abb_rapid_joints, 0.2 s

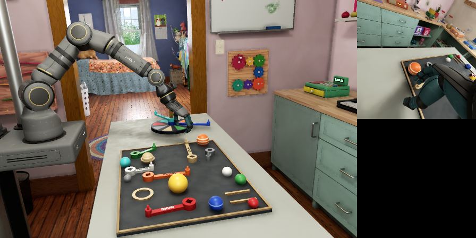R joints -27 38 -34 97 12 26 54, 575 -10 75, 9 31 -95, 58 -79 -20, 45, tips 12 11 104, 18 68 106, 3 69 106. Torso joints 558. Base. Camera 403 -1028 421, 14 95 -29, 99 -17 -5
MoveAbsJ [-27.3,37.7,-33.7,97.1,11.7,25.6,54.2], vmax, fine, tool0;
g_MoveTo 45.3;
Set_thumb [12.3,10.6,104.4];
Set_index [17.9,68.4,105.7];
Set_middle [2.9,68.7,105.6];
Set_torso [558.0];
Set_base [0.0,0.0,0.0];

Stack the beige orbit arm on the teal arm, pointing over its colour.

MoveAbsJ [-38.5,49.6,-51.9,92.8,13.4,35.4,86.6], vmax, fine, tool0;
g_MoveTo 45.4;
Set_thumb [12.4,11.1,104.4];
Set_index [17.9,67.7,105.8];
Set_middle [2.9,67.9,105.6];
Set_base [-0.2,0.1,0.0];
